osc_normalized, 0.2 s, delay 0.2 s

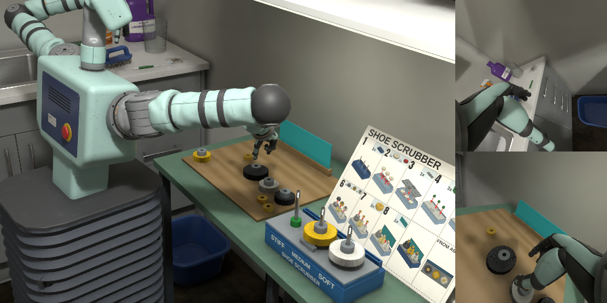R 474 -216 118, -2 28 -96, 100 4 -1, 28, tips 13 11 104, 13 67 106, 5 37 62. L 380 451 343, 0 0 -100, -76 -65 0, 81, tips 13 10 103, 18 -89 104, 3 -90 105. Base. Camera -543 -1285 862, 57 69 -45, 78 -63 2

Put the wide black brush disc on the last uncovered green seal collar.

[0.032, 0.056, -0.082, 0.005, 0.001, 0.003, 0.31, 0.000, 0.000, 0.000, 0.000, 0.000, 0.000, 0.000, 0.000, 0.000, 0.000, 0.000, 0.000, 0.000, 0.000, 0.000, -1.00, 0.000, 0.000, 0.000, 0.000, 0.000, 0.000, 0.000, 0.000, 0.000, 0.000, 0.000, 0.000]
